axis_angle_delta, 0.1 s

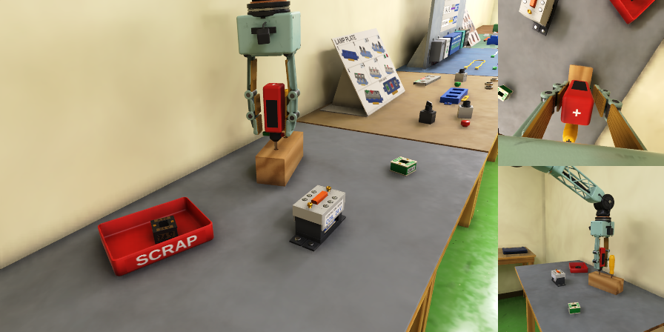R 1053 18 133, -1 0 -100, 95 32 0, 64. Base. Camera 576 678 393, 59 -70 -41, -78 -63 -6

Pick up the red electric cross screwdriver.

position: -0.9 -0.3 -0.4; rotation: 0.04 -1.00 0.02 0.4
base: 0.0 0.0 0.0
